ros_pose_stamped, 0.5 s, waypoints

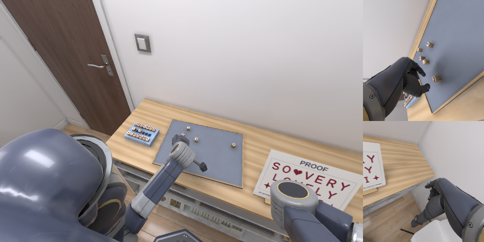R 334 -445 256, 0 0 -100, 68 -73 0, 72, tips 15 -12 123, 15 106 124, 6 44 75, -10 40 66, -22 39 60. L 418 269 67, -6 44 -89, -99 -14 0, 12, tips 15 -27 124, 16 -67 125, 6 -43 74, -10 -40 66, -21 -39 59. Base. Head 32 47. Camera 100 42 700, 58 36 -73, 53 -85 0
right_pose: {position: {x: 0.3340, y: -0.4448, z: 0.2565}, orientation: {x: -0.930, y: -0.366, z: 0.001, w: 0.001}}
right_gripper: {position: 0.0719}
right_thumb: {thumb_x: 0.0151, thumb_y: -0.0123, thumb_z: 0.1230}
right_index: {index_x: 0.0153, index_y: 0.1055, index_z: 0.1238}
right_middle: {middle_x: 0.0060, middle_y: 0.0438, middle_z: 0.0746}
right_ring: {ring_x: -0.0098, ring_y: 0.0404, ring_z: 0.0663}
right_little: {little_x: -0.0217, little_y: 0.0391, little_z: 0.0601}
left_pose: {position: {x: 0.4181, y: 0.2694, z: 0.0670}, orientation: {x: -0.735, y: 0.638, z: 0.173, w: 0.151}}
left_gripper: {position: 0.0125}
left_thumb: {thumb_x: 0.0150, thumb_y: -0.0275, thumb_z: 0.1240}
left_index: {index_x: 0.0156, index_y: -0.0666, index_z: 0.1251}
left_middle: {middle_x: 0.0062, middle_y: -0.0433, middle_z: 0.0739}
left_ring: {ring_x: -0.0097, ring_y: -0.0400, ring_z: 0.0661}
left_little: {little_x: -0.0214, little_y: -0.0390, little_z: 0.0595}
base: {forward: 0.0000, left: 0.0000, turn_left: 0.000}
head: {pan: 0.560, tilt: 0.821}

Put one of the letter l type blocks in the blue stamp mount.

right_pose: {position: {x: 0.3342, y: -0.4441, z: 0.2567}, orientation: {x: -0.930, y: -0.366, z: 0.001, w: 0.000}}
right_gripper: {position: 0.0717}
right_thumb: {thumb_x: 0.0149, thumb_y: -0.0120, thumb_z: 0.1231}
right_index: {index_x: 0.0156, index_y: 0.1056, index_z: 0.1242}
right_middle: {middle_x: 0.0060, middle_y: 0.0439, middle_z: 0.0747}
right_ring: {ring_x: -0.0098, ring_y: 0.0406, ring_z: 0.0665}
right_little: {little_x: -0.0213, little_y: 0.0398, little_z: 0.0608}
left_pose: {position: {x: 0.4162, y: 0.2612, z: 0.0550}, orientation: {x: -0.717, y: 0.657, z: 0.174, w: 0.157}}
left_index: {index_x: 0.0154, index_y: -0.0663, index_z: 0.1250}
left_middle: {middle_x: 0.0061, middle_y: -0.0436, middle_z: 0.0735}
left_ring: {ring_x: -0.0104, ring_y: -0.0406, ring_z: 0.0658}
left_little: {little_x: -0.0212, little_y: -0.0390, little_z: 0.0595}
base: {forward: 0.0001, left: -0.0003, turn_left: 0.000}
